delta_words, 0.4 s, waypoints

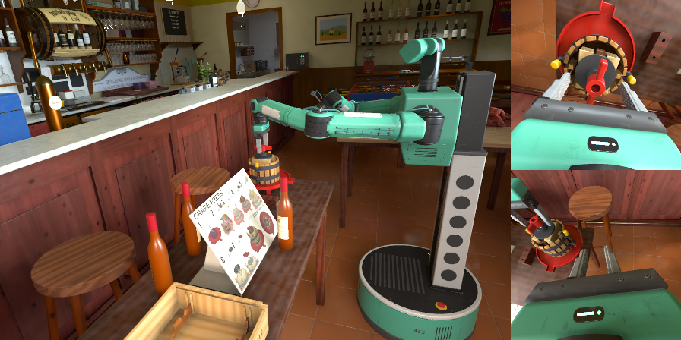R 224 382 1708, -81 58 8, 10 0 100, 33. L 9 448 1516, 1 100 0, -31 0 -95, 96. Base. Camera 665, -2 35 94, 100 6 0

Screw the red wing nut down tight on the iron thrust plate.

R away 1 tipaway 0 L right 11 near 22 tipaway 0 B500500500
